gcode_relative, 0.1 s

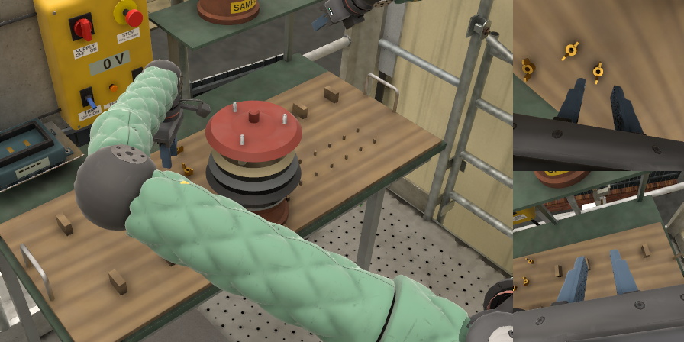R 865 -216 340, 70 -2 -71, -3 -100 0, 31. L 927 189 104, 0 0 -100, -64 77 0, 34. Base. Camera -58 746 1043, 58 -48 -66, -63 -78 1

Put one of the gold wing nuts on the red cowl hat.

T2 G91 G1 X0.5 Y1.1 Z-12.2 A0.2 B0.0 C0.9 S34.3
